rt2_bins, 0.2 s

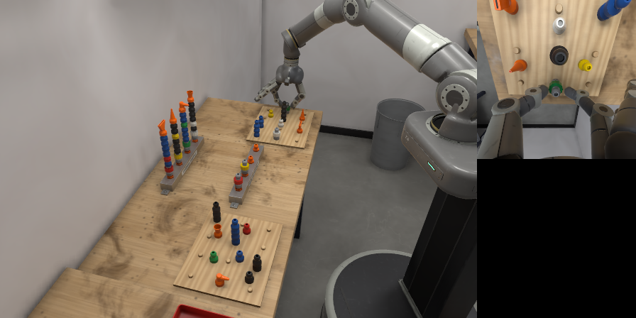R 347 -655 49, 4 -1 -100, 92 -40 4, 30, tips 0 -28 176, 30 125 157, 0 26 178, -30 124 157. Base. Camera 708 776 840, -8 -80 -60, -99 12 -2

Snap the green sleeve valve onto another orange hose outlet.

0 128 128 128 128 128 128 206 128 130 128 128 128 128 128 126 128 128 128 128 128 128 128
